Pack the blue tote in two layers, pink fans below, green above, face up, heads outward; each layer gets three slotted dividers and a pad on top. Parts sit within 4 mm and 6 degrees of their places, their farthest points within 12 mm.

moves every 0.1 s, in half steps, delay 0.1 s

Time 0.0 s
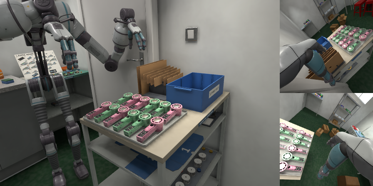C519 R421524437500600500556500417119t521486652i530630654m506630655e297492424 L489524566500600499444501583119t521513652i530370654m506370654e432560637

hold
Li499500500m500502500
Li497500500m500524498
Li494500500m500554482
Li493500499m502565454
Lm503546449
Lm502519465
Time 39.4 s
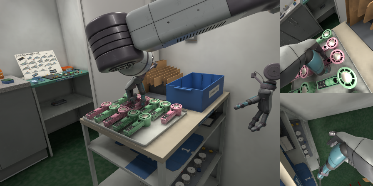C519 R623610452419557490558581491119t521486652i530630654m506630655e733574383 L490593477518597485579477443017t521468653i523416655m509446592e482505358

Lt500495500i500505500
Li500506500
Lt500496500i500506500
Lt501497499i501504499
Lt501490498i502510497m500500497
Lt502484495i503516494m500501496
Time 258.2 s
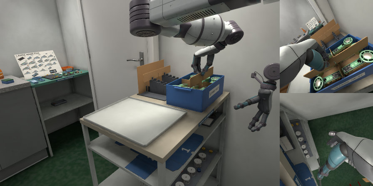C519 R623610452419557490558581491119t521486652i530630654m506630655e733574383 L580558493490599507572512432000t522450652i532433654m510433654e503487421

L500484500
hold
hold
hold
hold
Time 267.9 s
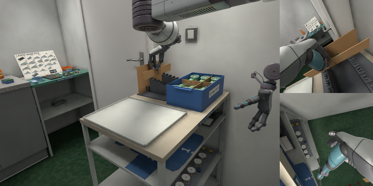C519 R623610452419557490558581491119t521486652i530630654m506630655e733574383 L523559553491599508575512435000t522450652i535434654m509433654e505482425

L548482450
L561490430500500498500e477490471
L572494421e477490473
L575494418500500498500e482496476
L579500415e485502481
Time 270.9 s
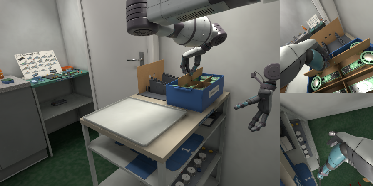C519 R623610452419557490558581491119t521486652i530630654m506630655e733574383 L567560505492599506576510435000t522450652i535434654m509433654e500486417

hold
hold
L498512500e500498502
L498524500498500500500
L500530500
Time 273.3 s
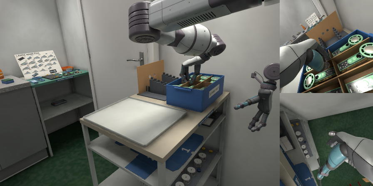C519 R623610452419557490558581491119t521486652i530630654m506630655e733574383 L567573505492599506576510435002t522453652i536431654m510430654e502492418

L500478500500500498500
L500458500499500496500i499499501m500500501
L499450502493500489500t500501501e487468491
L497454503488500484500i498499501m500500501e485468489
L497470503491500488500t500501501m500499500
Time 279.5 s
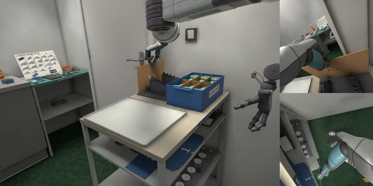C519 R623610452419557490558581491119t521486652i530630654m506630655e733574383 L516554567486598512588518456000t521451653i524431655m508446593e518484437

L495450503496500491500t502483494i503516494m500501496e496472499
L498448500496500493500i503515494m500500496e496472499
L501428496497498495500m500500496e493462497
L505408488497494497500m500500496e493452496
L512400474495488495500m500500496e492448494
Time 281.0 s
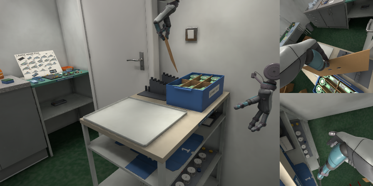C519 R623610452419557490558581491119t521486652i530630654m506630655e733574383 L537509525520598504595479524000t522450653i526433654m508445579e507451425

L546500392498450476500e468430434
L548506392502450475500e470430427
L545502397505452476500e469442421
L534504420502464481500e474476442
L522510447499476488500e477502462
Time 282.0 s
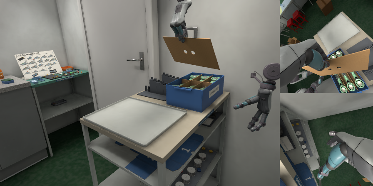C519 R623610452419557490558581491119t521486652i530630654m506630655e733574383 L554511488538588529555454569000t522450653i526433654m508444579e498422397

Re498500500 L520508456506480492500e575370470
L520516454504478493500e578384475
L519514452504478493500e579400479
L514536456508482490500e550440484
L502572465513488487500e504490491
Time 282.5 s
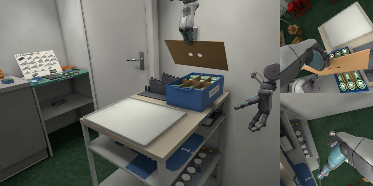C519 R623610452419557490558581491119t521486652i530630654m506630655e733574382 L560514476536583542538446575000t522450653i526433654m508444579e517390390

L489600470520494481500e456540490
L475598473527498475500e403586457
L471588472532500472500e370622422
L472584468534500469500e368642402
Re500500500 L476580467534500469500e386652393
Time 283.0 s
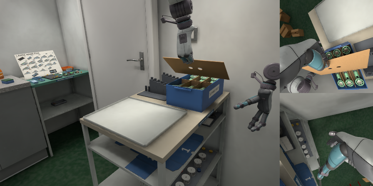C519 R623610452419557490558581491119t521486652i530630654m506630655e733574383 L557538469550562560521424562000t522450653i526433654m508444579e502403381

L477574471532500472500e409652392
L480562478531500476500e435632400
L483562479526500479500
L484554483524500480500t503484494
L482554484522500480500
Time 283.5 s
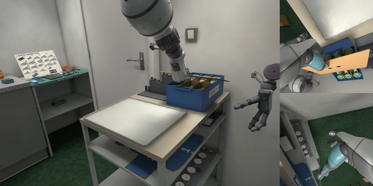C519 R623610452419557490558581491119t521486652i530630654m506630655e733574383 L553554463562531572501408539000t522450653i526433654m508444579e480440356

L484558485521500483500
L489558488517498486500
L492554494514498490500
L495546497509500494500e501570471
L498532499503500497500e504552481
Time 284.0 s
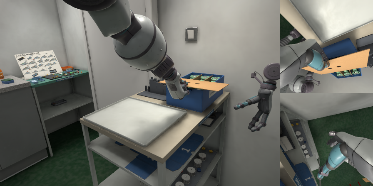C519 R623610452419557490558581491119t521486652i530630654m506630655e733574383 L550567461564511576488404524000t522450653i526433654m508444579e476469339

L498516499e502524489
Le501504498
hold
hold
hold
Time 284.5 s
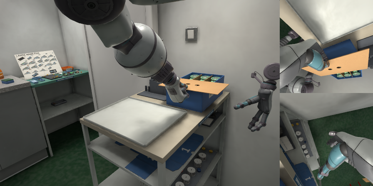C519 R623610452419557490558581491119t521486652i530630654m506630655e733574383 L550570461564510576487404523000t522450653i526433654m508444579e477476337

hold
Lt502491497i500508497
Lt500499500i500501500
L500502500t500501500i501500500
Li501500500
Lt500501500i500500499
Li500499500
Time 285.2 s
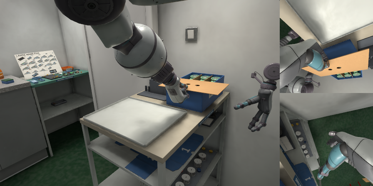C519 R623610452419557490558581491119t521486652i530630654m506630655e733574382 L550571461564510576487404524000t521452653i526431655m508444579e477476337

Lt501504500i500496500
Lt500511500i498490500m500501506
Lt500513500i497488500m500500507
Lt499512500i497488500m500500507
Li499494500m500500503
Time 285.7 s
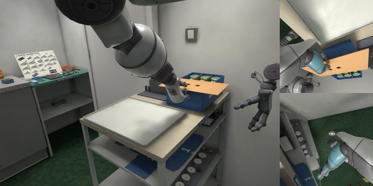C519 R623610452419557490558581491119t521486652i530630654m506630655e733574382 L550571461564510576487404524010t521463653i524420655m508445585e477476337

Lt500504500i499497500m500500503
Lm500500503
hold
Lm500500503
Lm500500503
L500502500
Lm500500502
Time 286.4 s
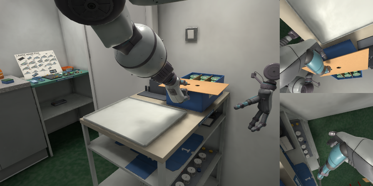C519 R623610452419557490558581491119t521486652i530630654m506630655e733574382 L550571461564510576487404524018t521469653i522415655m509445591e477476337

hold
L500502500
L494502493
L483500479
L475492471
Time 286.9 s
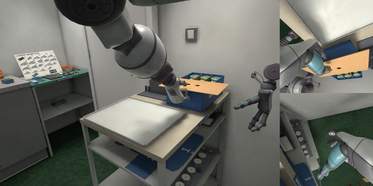C519 R623610452419557490558581491119t521486652i530630654m506630655e733574382 L549571460564510576488404524018t521469653i522415655m509445593e477476336

L477476471
L486460483497506503500
L499450502488520511500e497474507
L508452523482534521500
L512464532476542528500
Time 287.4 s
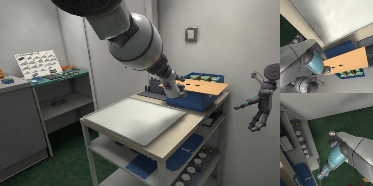C519 R623610452419557490558581491119t521486652i530630654m506630655e733574382 L546563455570518569495405530018t521469653i522415655m509445593e478473328

L513474536475548533500
L516482533477550534500
L520486532482548535500e510438635
L522488532485548539500e520434637
L522490532489550542500e530436635
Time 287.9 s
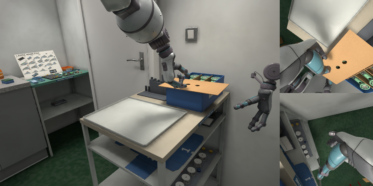C519 R623610452419557490558581491119t521486652i530630654m506630655e733574383 L550559462581551529538417540018t521469653i522415655m509445593e477459358

L524490533491550541500e539438629
L524496531496548542500e546444623
L524494531500548543500e552442613
L527498526502548543500e554450604
L527494526506548542500e558448595
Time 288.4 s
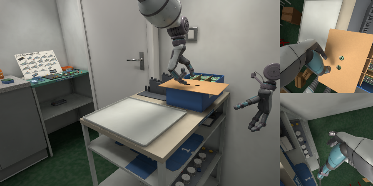C519 R623610452419557490558581491119t521486652i530630654m506630655e733574382 L555558468560580494580442516018t521469653i522415655m509445593e487443390

L526496525510548541500e550468579
L528498524513548538500e538492563
L528500522519548537500e538492557
L527504518521548536500e540486554
L525506519524546533500e524510540
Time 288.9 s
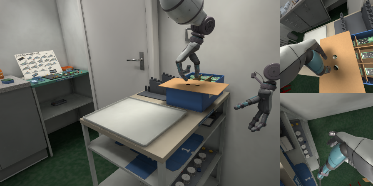C519 R623610452419557490558581491119t521486652i530630654m506630655e733574382 L560558474522596486592474471018t521469653i522415655m509445593e499436410

L523510517525542529500e509534529
L519516512522536522500e496550517
L512520507518526514500e489552507
L507520504512516507500e495536505
L504512501505508503500e499516502
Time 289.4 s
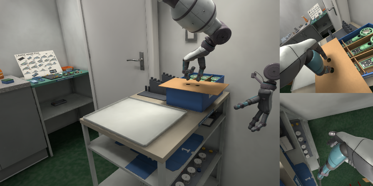C519 R623610452419557490558581491119t521486652i530630654m506630655e733574382 L564562478499600501580501440018t521469653i522415655m509445593e502444417

Le500504502
L500500500
hold
hold
hold
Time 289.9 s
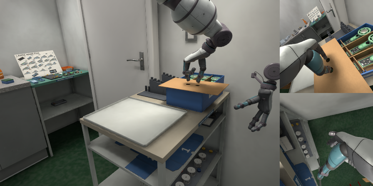C519 R623610452419557490558581491119t521486652i530630654m506630655e733574383 L565562478498600502579503438018t521469653i522415655m509445593e502445418

Le495514495
Le480542484
Le472564476
L498504499e471572472
Le475570471
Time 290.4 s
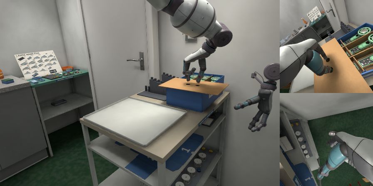C519 R623610452419557490558581491119t521486652i530630654m506630655e733574382 L565562478498600502579503439018t521469653i522415655m509445593e498453415

Le477572473
Le481572474
Le483570473
Le488570474
L498504499e490572474
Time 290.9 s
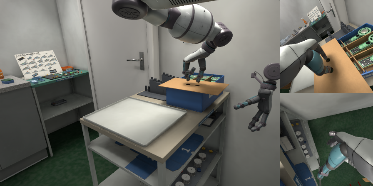C519 R623610452419557490558581491119t521486652i530630654m506630655e733574383 L565562478498600502579503438018t521469653i522415655m509445593e492471407

Le494568475
L500502498e496568474
Le500550482
hold
hold
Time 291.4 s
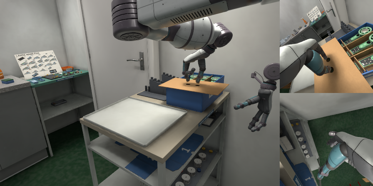C519 R623610452419557490558581491119t521486652i530630654m506630655e733574383 L565563478498600502579503438018t521469653i522415655m509445593e490489401

hold
hold
hold
L500516498500498500500
L500530498
L500534500
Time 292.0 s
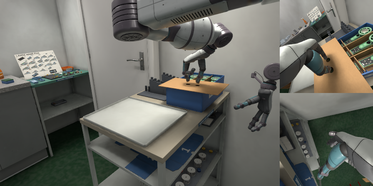C519 R623610452419557490558581491119t521486652i530630654m506630655e733574383 L565564478498600502579503439018t521469653i522415655m509445593e490490400

L500526502
L502518500
hold
hold
hold
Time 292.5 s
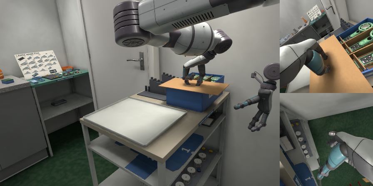C519 R623610452419557490558581491119t521486652i530630654m506630655e733574383 L565570478498600502579503439016t521467653i523416655m509445593e491494400

Lt500503500
Lt500503501
hold
Lt500498500i500503500
Lt500495500i500504500
Li500504500
Lt500496500i501505500
Lt500498499i500504499
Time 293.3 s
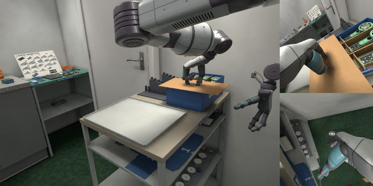C519 R623610452419557490558581491119t521486652i530630654m506630655e733574382 L565570478498600502579503439012t521464653i523419655m509445593e491494400

Lt501493498i501509498m500500497
Lt501487496i502513496m500501496
Lm500500496
L500488500t501486496i502513496m500500496
L500470500t501486497m500500496
L504466507500510502500m500500496e494470501
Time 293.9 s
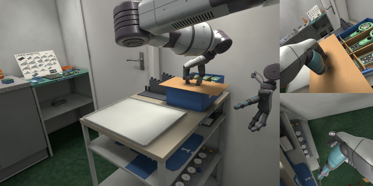C519 R623610452419557490558581491119t521486652i530630654m506630655e733574382 L565569478498600502579503439009t521463653i523421654m509445588e491493400

L508478517500528500500m500500496e493464496
L512490524500542500500
L513496530500554500500t502488497m500500496
L514498534500560500500e484470475
L515498536500562498500e484466475
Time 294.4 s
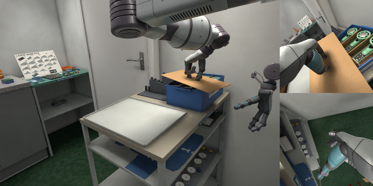C519 R623610452419557490558581491119t521486652i530630654m506630655e733574382 L567564483498600502559503419008t521462653i523421654m509445582e489486398

L517500535501562498500m500499498e486468477
L517500535501562498500e489470480
L517498535501562498500e493468489
L515500536501562498500e496462499
L517500535500562498500e502456510
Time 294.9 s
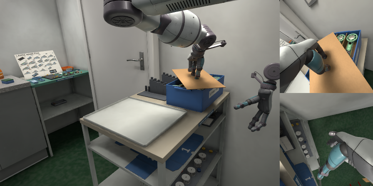C519 R623610452419557490558581491119t521486652i530630654m506630655e733574382 L572564492498600503505503400009t521462653i523421654m509444579e486477395

L517498535500562498500e510444524
L519498535499560496500e519428537
L518504531499556496500e530420550
L513496530501546498500e537416553
L509498522500534498500e531442542
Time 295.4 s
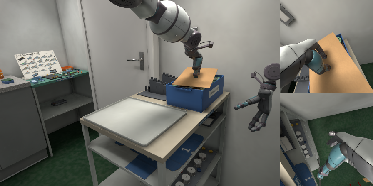C519 R623610452419557490558581491119t521486652i530630654m506630655e733574382 L576564501501600503451503413009t521462653i523421654m509444579e490460403

L505500513500520498500
hold
hold
L498498499500500500500
hold
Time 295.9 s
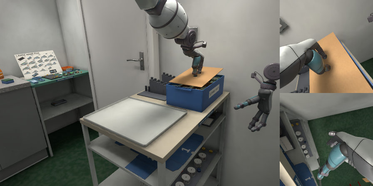C519 R623610452419557490558581491119t521486652i530630654m506630655e733574382 L577564504502600503437503422009t521462653i523421654m509444579e495452409

hold
hold
hold
L500512500495500503500
L500522502491500506500
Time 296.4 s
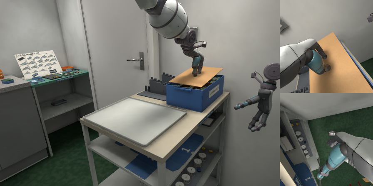C519 R623610452419557490558581491119t521486652i530630654m506630655e733574382 L577563504502600503437503422009t521462653i523421654m509444579e495452409

L503528503489498507500
L503526503489498507500
L500524502493498504500
L500520500
L500514500
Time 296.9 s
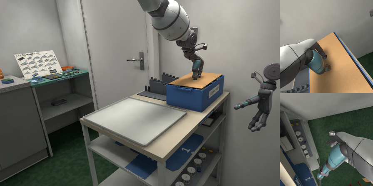C519 R623610452419557490558581491119t521486652i530630654m506630655e733574382 L577570505497600494438493422009t521462653i523421654m509444579e498454415

hold
L500498500500500502500
L500498500
hold
hold
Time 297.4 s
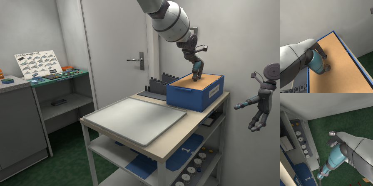C519 R623610452419557490558581491119t521486652i530630654m506630655e733574382 L577572504496600494439493421009t521462653i523421654m509444579e499455416

hold
Lt502490498i501509498
Lt501497499i501503499
Lt500501500i500500499
Li500500499
Lt500501500i499500500
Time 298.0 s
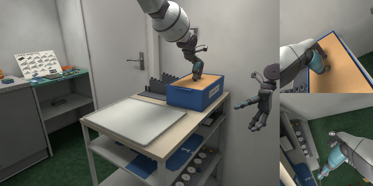C519 R623610452419557490558581491119t521486652i530630654m506630655e733574382 L577572504496600494439493421010t522463653i523420654m509444579e499455416

Lt500501500i500499500
Lt500503500i500498500
Lt500503500i500498500
Li500498500
Lt500503500
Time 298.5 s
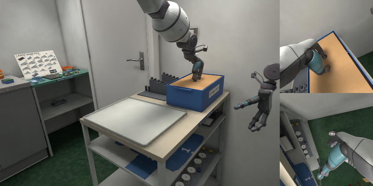C519 R623610452419557490558581491119t521486652i530630654m506630655e733574382 L577572504496600494439493421014t521465653i523417654m509444579e498455415

L500498500
L500490500e502488501
L500478500e501480498
L500466500t500502500m500500501e498476492
L500464500m500501507e498478490
L500476500e499486494
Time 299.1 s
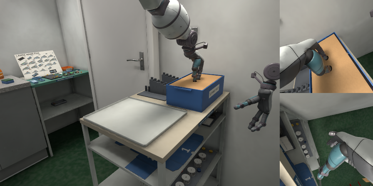C519 R623610452419557490558581491119t521486652i530630654m506630655e733574382 L577567505496600494439493421017t521468653i523416654m509444579e498451415

Lt500500501m500500507e500494498
Lm500500503
L500500500i499499500m500500503
Lm500500503
hold
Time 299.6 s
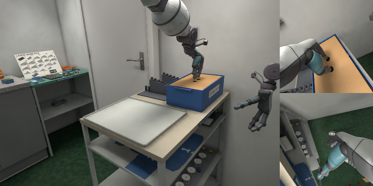C519 R623610452419557490558581491119t521486652i530630654m506630655e733574382 L577564505496600494439493421017t521469653i523416654m509446588e498449414

L500492500m500500503
L500474500m500500503
L497454495
L488438484e488464468
L477432473e481460453
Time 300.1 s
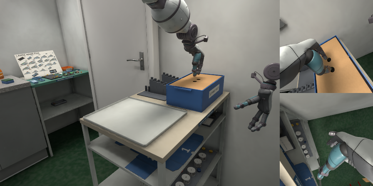C519 R623610452419557490558581491119t521486652i530630654m506630655e733574382 L577559504496600494439493421018t521469654i523415654m509446592e497447412

L466434461e473464439
L462442452498502499500e469474429
L460444454e470478427
L466454461e477482438
L474468467e482490451
